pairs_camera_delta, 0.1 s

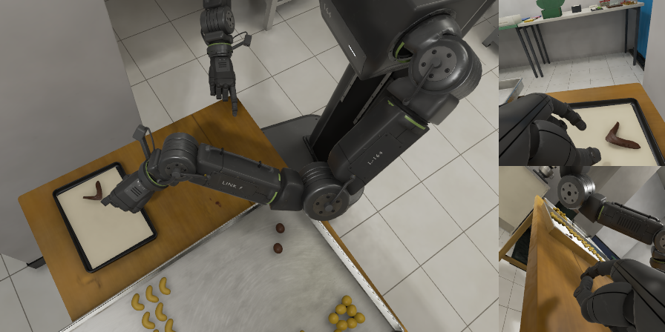R -57 -165 963, -3 76 65, 17 64 -75, 0, tips 27 65 80, 24 92 102, 4 34 54, -8 32 49, -18 32 46. L -278 52 785, -48 4 88, 60 -72 36, 9, tips 17 -33 105, 17 -73 106, 5 -36 62, -8 -34 55, -18 -33 50. Base. Camera 1610, 11 -40 -91

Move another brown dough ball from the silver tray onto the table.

R: position x=+2 y=+1 z=-1 rotation rx=+0.1 ry=-0.1 rz=+0.1 thumb thumb_x=+0 thumb_y=+0 thumb_z=+1 middle middle_x=+0 middle_y=+0 middle_z=+0 ring ring_x=+0 ring_y=+0 ring_z=+0 little little_x=+0 little_y=+0 little_z=+0 | L: position x=+93 y=+35 z=-12 rotation rx=+1.1 ry=+0.3 rz=+3.9 thumb thumb_x=+0 thumb_y=+0 thumb_z=+0 index index_x=+0 index_y=+0 index_z=+0 middle middle_x=+0 middle_y=+0 middle_z=+0 ring ring_x=+0 ring_y=+1 ring_z=-1 little little_x=+0 little_y=+0 little_z=+0 | base forward=+0 left=+0 turn_left=+0.0
